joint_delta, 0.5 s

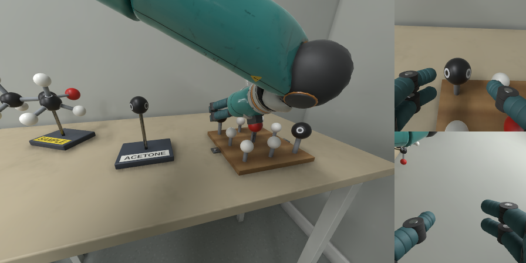R joints 14 91 27 122 -13 36 108, 398 -196 1283, 34 94 5, -27 5 96, 51, tips 0 -37 146, 12 31 147, -12 31 147. L joints 108 11 -100 82 -145 91 31, 589 -67 913, 86 23 -46, 25 -97 0, 55, tips 0 38 146, 12 -34 147, -12 -34 147. Torso joints 453. Base. Head 2 24. Camera 198 3 1031, 91 3 -40, 4 -100 0

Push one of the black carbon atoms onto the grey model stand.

R643131263585516159347493t500505500i500499500m500499500 L505488475478500486517496t500497499i500500499m500500499 B500500500
